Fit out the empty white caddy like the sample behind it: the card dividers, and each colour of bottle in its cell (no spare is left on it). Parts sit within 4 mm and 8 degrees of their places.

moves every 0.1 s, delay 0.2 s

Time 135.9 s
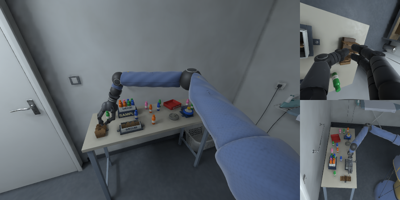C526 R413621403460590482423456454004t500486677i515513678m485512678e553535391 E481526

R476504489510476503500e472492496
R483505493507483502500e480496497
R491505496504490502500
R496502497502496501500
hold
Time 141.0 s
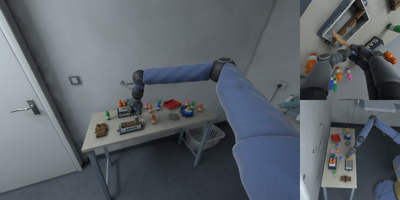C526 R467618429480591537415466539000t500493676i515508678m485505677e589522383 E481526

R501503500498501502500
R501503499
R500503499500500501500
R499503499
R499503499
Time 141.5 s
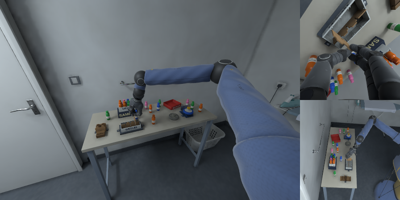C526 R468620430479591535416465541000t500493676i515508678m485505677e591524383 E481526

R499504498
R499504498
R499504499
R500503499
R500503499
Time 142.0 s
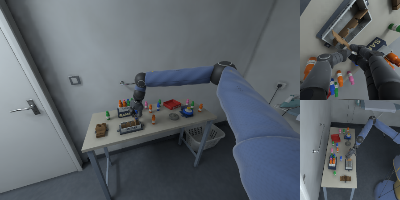C526 R468623430478591535416464541000t500493676i515508678m485505677e591526383 E481526

R500504499
R499504498
R499503498
R499503499
R500504499
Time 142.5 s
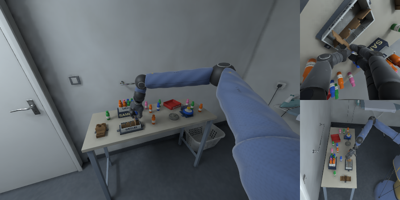C526 R468626430478591535416464541000t500493676i515508678m485505677e591528384 E481526

R500504499e500501500
R499503499e500500500
R499503498e500504501
R499503498
R499503499
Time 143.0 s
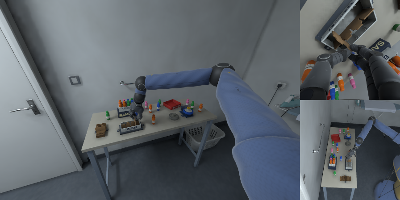C526 R468628430478591535416464541000t500493676i515508678m485505677e591528384 E481526

R500504499
R500504499
R499504499
R499503498
hold
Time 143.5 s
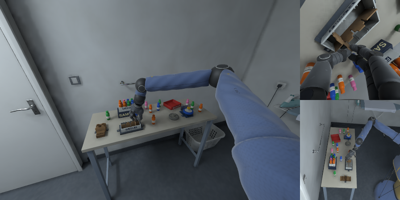C526 R468631430478591535416464541000t500493676i515508678m485505677e591530384 E481526

hold
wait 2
Rt500505498i500493497m500497499
Rt500502499i500498499m500499499
Rt500499500i500501500m500501500
Rt500498500i500502500m500502500
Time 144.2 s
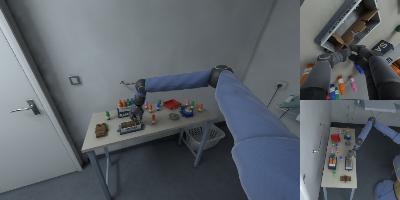C526 R468632430478591535416464541000t500493676i515508678m485505677e591531384 E481526

Rt500497500i500503500m500504500
Rt500497500i500503500m500503500
hold
Rt500498500
R500498499t500498500m500502501
R500491499
R499482499t500498501m500503501
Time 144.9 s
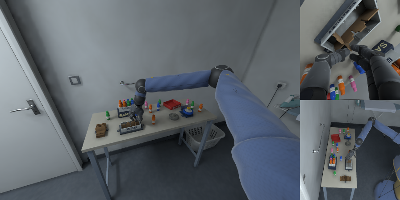C526 R468632430478591535416464541000t500489676i515512678m485509677e591531384 E481526

R496473498500498499500
R491469496500495499500e497484497
R474474491499484498500e486486500
R457483485499473496500e472491505
R448491483499468495500e463494507
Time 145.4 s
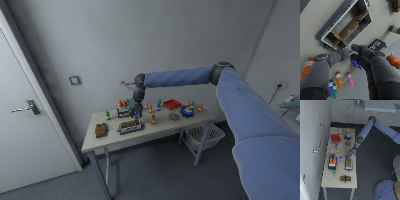C526 R466622429477591534415464538003t500486677i515512678m485512678e590525383 E481526

R446496483499467495500e458495507
R446499483498467495500
R446499483498467496500
R446500482499466496500e445496503
R446500482499466495500e438492499
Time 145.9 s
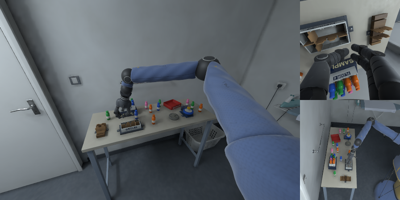C526 R440618421471594516405473485004t500486677i515512678m485512678e569520386 E481526

R446500482499467495500e433494496
R447503482499468496500e431496493
R450505484499470496500e431496489
R456506486499473496500e434498486
R467508488499480498500e448502488
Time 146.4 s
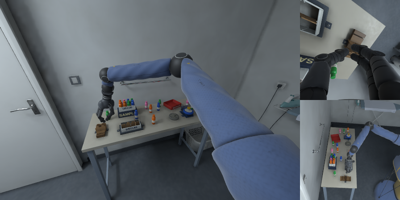C526 R410620411476597495430480432004t500486677i515512678m485512678e535516385 E481526

R479509492500487499500
R491506496501494499500
hold
hold
hold
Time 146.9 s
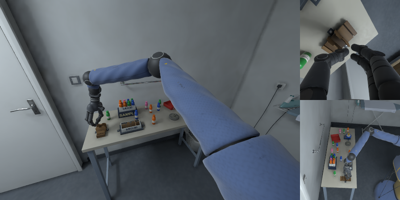C526 R396624406484598487455481413004t500486677i515512678m485512678e512516379 E481526

R499505499
R499511500
R500513500
R500511500
R500509499
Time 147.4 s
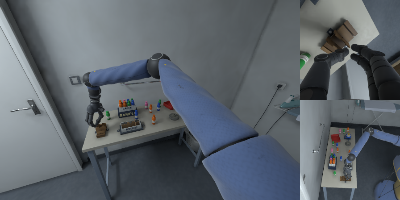C526 R395627406484598487455481413004t500486677i515512678m485512678e511517380 E481526

R500507498
hold
R499500499
R499499499t500505500i500496500m500496500
Ri500495500
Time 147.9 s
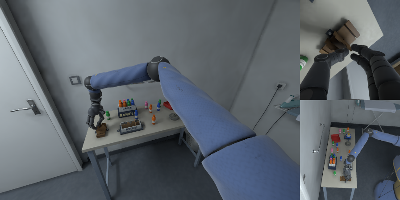C526 R396632406484598487455481413004t500486677i515512678m485512678e511520381 E481526

Rt500505500m500496500
Rt500502499i500499500m500499500
Rt500505497i500497498m500497498
Rt500509496i500493497m500494498
Rt500510495i500492496m500493497
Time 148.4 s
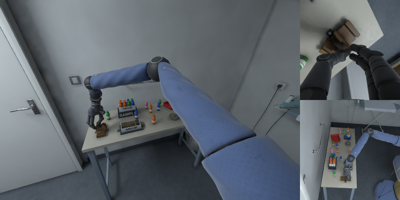C526 R395632407484598487455481413000t500490677i515509678m485509678e511520381 E481526

Rt500508497
R500498499i500492497
R500491499
R500482499500501500500
R502471499500502500500
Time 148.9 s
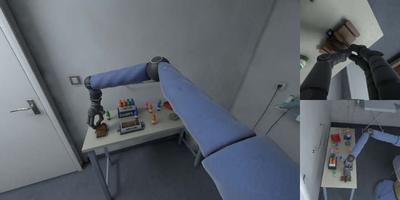C526 R395632407484598487455481413000t500493675i515508677m485506676e511520381 E481526

R507463500500505500500i500491496
R519458505500514500500e524481500
R531459509499522500500
R540465511499528500500
R544475512499531500500
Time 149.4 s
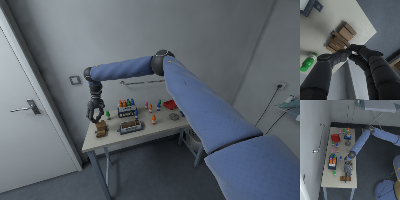C526 R400616408483598489446481418000t500493676i515508678m485506677e518512380 E481526

R545482513499533500500e549500507
R546486514499534500500e546501505
R546489513499534499500e544501502
R547492513499534499500e540490496
R547495513499534500500e537490495
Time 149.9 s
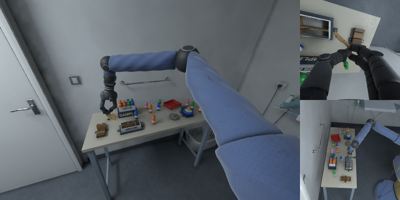C526 R424603416478598500409480463000t500493676i515508678m485506676e546509383 E481526

R546496513499534500500e536497497
R546503514499534500500e530495495
R543511513499532499500e526498496
R529527508499523499500e516512503
R514540504499512500500e507522508
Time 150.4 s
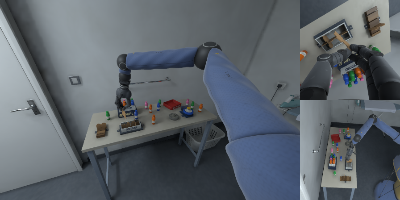C526 R450602424482598512406479526000t500493676i515508678m485506676e568505381 E481526

R504536501500504500500
R501523499501501499500
R500509497
hold
R500498498
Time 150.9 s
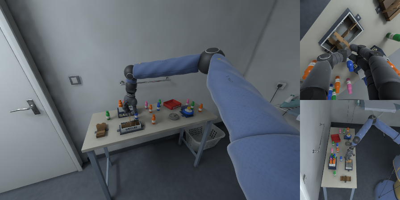C526 R458618427486598515414480547000t500493676i515508678m485506676e572512383 E481526

hold
R499500500
R499501500499500500500
R500502500499499501500
R500503500499499501500
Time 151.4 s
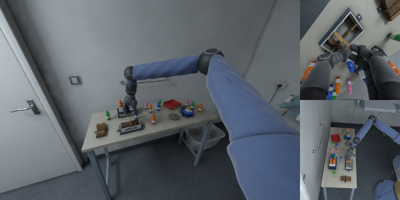C526 R458619427486598515414480547000t500493676i515508678m485506676e572512383 E481526

R500504499
R499504499
R499504498
R500504498
R500504499
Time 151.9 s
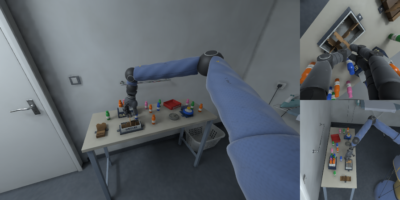C526 R458621428485598513414480547000t500493676i515508678m485506676e573514384 E481526

R499503499
R499503498
R499504498
R500504499
R500504499
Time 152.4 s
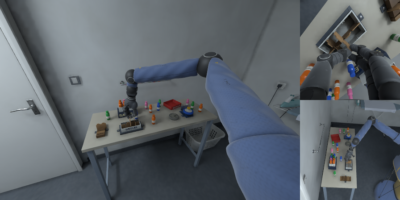C526 R458624427485598513414480547000t500493676i515508678m485506676e573516384 E481526

R499504499
R499504498
R499504498
R499504499
R499503499e497501501
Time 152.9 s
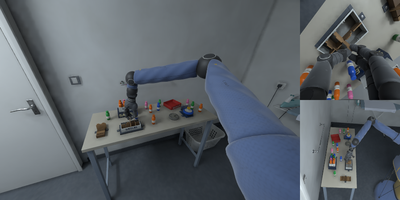C526 R459627427485598513414480547000t500493676i515508678m485506676e573518385 E481526

R499503499
R499503498
R500504498
R500504499
R500504499
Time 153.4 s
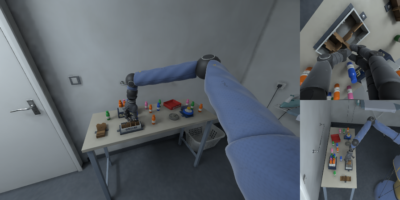C526 R458630427485598513414480547000t500493676i515508678m485506676e572519385 E481526

R500503499
R499501498
hold
hold
hold
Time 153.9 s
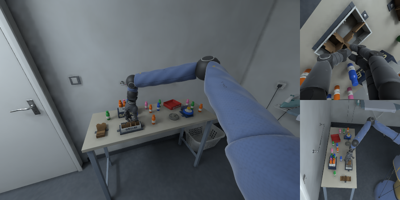C526 R458633427485598513414480547000t500493676i515508677m485506676e572520386 E481526

R499499500
Rt500505498i500492497m500496499
Rt500502499i500497499m500499499
Rt500499500i500501500m500501500
Rt500498500i500502500m500502500
Rt500497500i500504500m500504500
Rt500497500m500502500
Rm500502500
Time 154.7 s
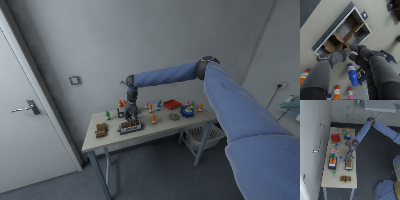C526 R458633428485598513414480547000t500492676i515509678m485507677e572520386 E481526

Rt500498500i500501500
R500497499t500498500m500502500
R500490499
R499482499t500498500m500502501
R496474498500498499500m500502501
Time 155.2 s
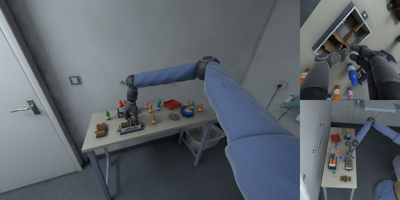C526 R459632428485598513414480547000t500488676i515512678m485510677e572520386 E481526

R491470497500494499500t500499501e493485496
R476474495501484500500t500499501e483485497
R461482492501474500500e473489499
R452490490501469500500e463494501
R451496490501467500500e459499502
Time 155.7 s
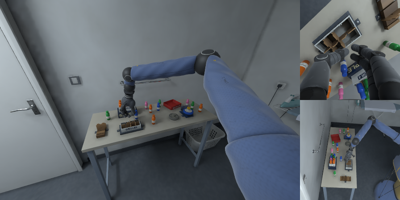C526 R451620426483598511407480531003t500486677i515512678m485512677e569513384 E481526

R451499490501466500500e457500501
R452499489501466501500e454499499
R451498489501467501500e452497496
R451499490501467501500e448496493
R451500489501467501500e444498491
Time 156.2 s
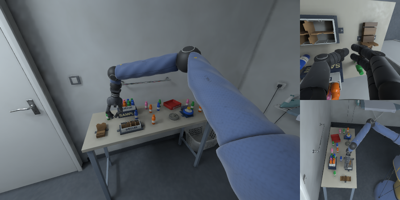C526 R425618421479598500407480469003t500486677i515512678m485512677e546509383 E481526

R452502489502467500500
R454504491502469501500
R458507491501473501500
R471511493501480501500
R482512495501488500500
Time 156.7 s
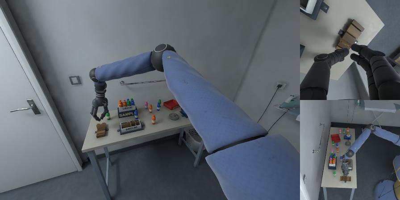C526 R399620416482598489442480421003t500486677i515512678m485512678e516508377 E481526

R493506498501495500500
R498501499
hold
hold
R501505499
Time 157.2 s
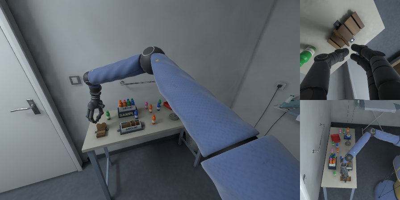C526 R392624415484598487455481413003t500486677i515512678m485512678e503510374 E481526

R502511500
R502513500
R501511500
R500509499501501500500
R499507498
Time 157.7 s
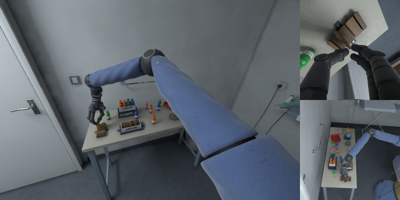C526 R393629415484598487455481413003t500486677i515512678m485512678e504512375 E481526

R500504498
hold
hold
R499498499t500505500i500497501m500497501
Ri500496501m500496501
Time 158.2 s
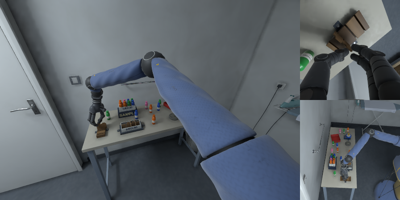C526 R393632415484598488454482413003t500486677i515512678m485512678e504515376 E481526

Rt500505500i500495500
Rt500502499i500498499m500498499
Rt500506498i500495498m500495498
Rt500510496i500492497m500493497
Rt500511495i500491496m500493497
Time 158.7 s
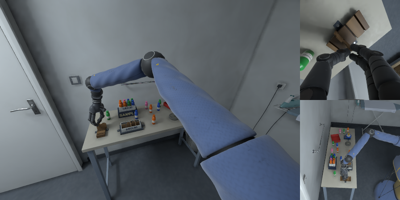C526 R393632415484598488454482413000t500491677i515509678m485508678e504515376 E481526

R500498499m500494497
R500491499i500491496m500494497
R500482498e497490495
R502471498500502500500
R506464499500505500500
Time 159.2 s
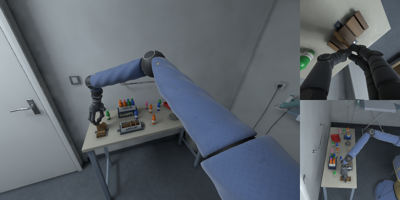C526 R393629415484598488454482413000t500494676i515508678m485505677e504514376 E481526

R517458502499513500500
R528458503499522500500
R536465504499528500500
R539475504499531499500e546493508
R541482505499533499500e545496507
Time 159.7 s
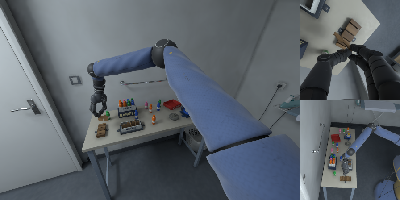C526 R403609417481598492434481427000t500494676i515508678m485505677e516503376 E481526

R540485504499533499500e544500507
R542490504499534499500e543504507
R542493505499534500500e540504505
R542495505499534500500e537504503
R541497504498534499500e533505502
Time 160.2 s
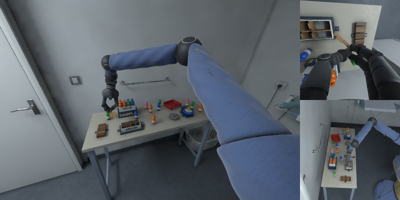C526 R425602420479598504404481481000t500494676i515508678m485505677e543501380 E481526

R540502504498534499500e529508503
R538511505499532499500e526512504
R527527503500522499500e516519507
R513540501500512499500e506523509
R503536500
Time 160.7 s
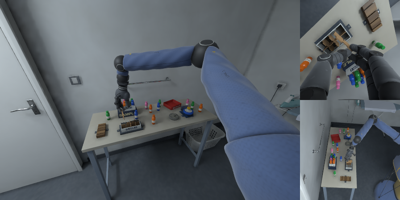C526 R447605424485598514411481541000t500494676i515508678m485505677e562504381 E481526

R500523499
R500509498
hold
hold
hold
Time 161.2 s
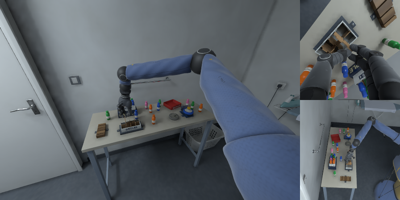C526 R450619424487598514413481546000t500494676i515508678m485505677e564512384 E481526

hold
hold
R499500498500501501500
R499501499500501502500
R499503499500501502500
R499504499
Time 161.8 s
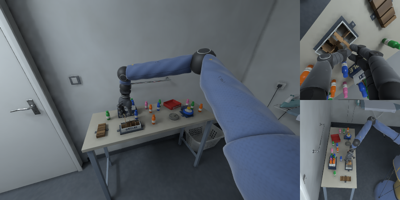C526 R450619424486598514414481547000t500494676i515508678m485505677e564512384 E481526

R499504498
R499504498
R499504499
R500504499
R500504499
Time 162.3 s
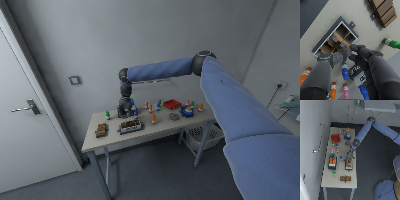C526 R449622424484598514415479548000t500494676i515508678m485505677e565515385 E481526

R500504499
R499504498
R499506498
R500499499
Rt500506498i500490496m500494498
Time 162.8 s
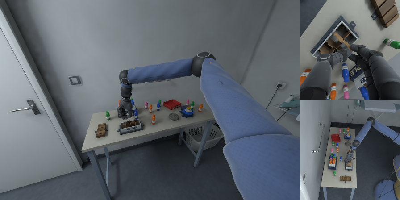C526 R449624424484598514415479548000t500494675i515508678m485505677e565516386 E481526

R499499499
hold
hold
hold
R500495498
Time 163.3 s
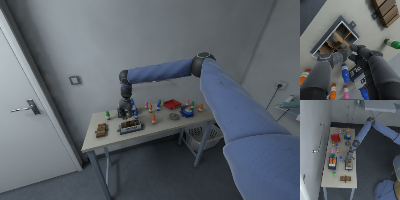C526 R449624424484598514415479548000t500494676i515507678m485505677e565516385 E481526

R500492498
R499491499
R499493499
hold
hold
